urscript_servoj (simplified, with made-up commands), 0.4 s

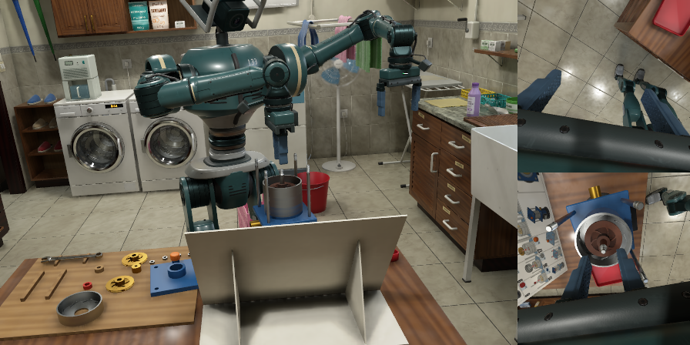R joints 92 15 -82 84 -89 98 -11, 480 -22 1119, 0 1 -100, -98 18 0, 36. L joints -19 116 21 105 114 -84 23, 395 406 1168, 0 0 -100, 0 -100 0, 110. Torso joints 496. Base. Camera 1488 -484 1463, -88 35 -33, 39 92 -6
right: servoj([1.5989, 0.2694, -1.4329, 1.4635, -1.5543, 1.7123, -0.1958])
right: rq_move(172)
left: servoj([-0.3239, 2.0168, 0.3660, 1.8385, 1.9816, -1.4702, 0.3999])
left: rq_move(0)
set_torso([0.496])
set_base([0.000, 0.000, 0.0000])

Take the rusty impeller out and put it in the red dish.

right: servoj([1.5185, 0.2777, -1.4835, 1.4782, -1.6232, 1.6316, -0.1963])
